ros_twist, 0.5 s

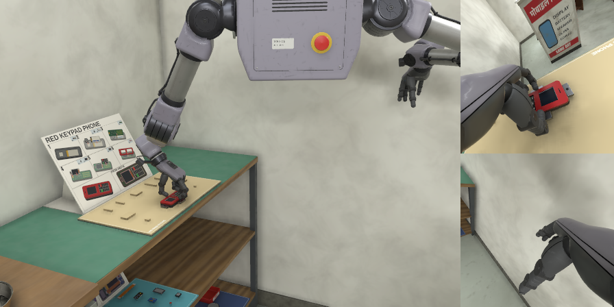R 456 -444 344, 0 0 -100, 100 0 0, 96, tips 15 -12 123, 26 105 124, 5 106 125, -16 106 122, -40 102 103. L 330 400 20, -5 0 -100, 25 97 -1, 28, tips 15 -17 108, 23 -75 110, 5 -45 65, -12 -42 58, -27 -39 52. Base. Camera -1131 97 648, 95 6 -30, 6 -100 -2

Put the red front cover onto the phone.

right_twist: {linear: {x: 0.000, y: 0.000, z: 0.000}, angular: {x: 0.00, y: 0.00, z: 0.00}}
right_gripper: {position: 0.096}
right_thumb: {thumb_x: 0.000, thumb_y: 0.000, thumb_z: 0.000}
right_index: {index_x: 0.000, index_y: 0.000, index_z: 0.000}
right_middle: {middle_x: 0.000, middle_y: 0.000, middle_z: 0.000}
right_ring: {ring_x: 0.000, ring_y: 0.000, ring_z: 0.000}
right_little: {little_x: 0.000, little_y: 0.000, little_z: 0.000}
left_twist: {linear: {x: 0.000, y: 0.000, z: 0.004}, angular: {x: 0.00, y: 0.00, z: 0.00}}
left_gripper: {position: 0.030}
left_thumb: {thumb_x: -0.002, thumb_y: 0.011, thumb_z: 0.001}
left_index: {index_x: 0.000, index_y: -0.011, index_z: 0.003}
left_middle: {middle_x: 0.000, middle_y: 0.000, middle_z: 0.000}
left_ring: {ring_x: 0.000, ring_y: 0.000, ring_z: 0.000}
left_little: {little_x: 0.000, little_y: 0.004, little_z: 0.000}
cmd_vel: {linear: {x: 0.000, y: 0.000}, angular: {z: 0.000}}
